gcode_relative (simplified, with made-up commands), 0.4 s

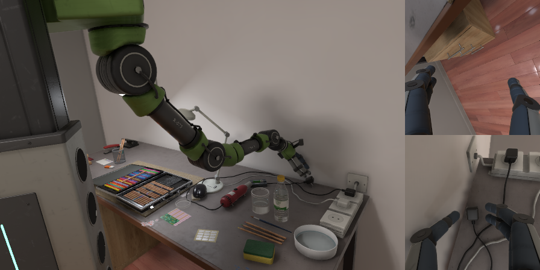R 321 -901 750, -36 -55 -75, -80 60 -6, 46, tips 0 -32 145, 12 31 147, -12 31 146. L 689 273 690, 48 0 -88, -88 0 -48, 126, tips 0 75 145, 12 -74 147, -12 -74 147. Camera -607 -263 1252, 94 -19 -28, -22 -97 -9

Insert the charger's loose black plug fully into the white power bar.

T1 G91 G1 X-0.4 Y-3.3 Z-22.8 A-1.0 B0.6 C0.5 S35.9
T1 M100 (thumb) 0.0 4.3 -1.0
T1 M100 (index) 0.0 -3.1 -0.5
T1 M100 (middle) 0.0 -2.9 -0.4
